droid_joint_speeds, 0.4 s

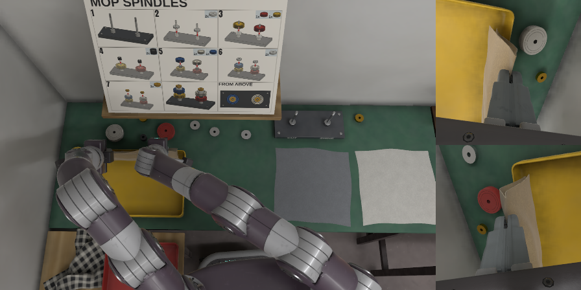R joints -52 59 16 44 -28 50 -16, 494 241 142, 43 -4 -90, -90 7 -43, 2. L joints 34 51 -11 110 -125 -19 1, 500 415 140, 41 -5 -91, 91 -7 41, 2. Torso joints 738. Base. Camera 108 96 1287, 32 -2 -95, -7 -100 -1

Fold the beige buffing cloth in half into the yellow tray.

[-0.07, -0.02, 0.12, 0.07, -0.09, -0.12, 0.18, 0.95, 0.07, 0.03, 0.11, 0.07, 0.56, 0.07, -0.65, 0.96, 0.000, 0.000, 0.000, 0.000]
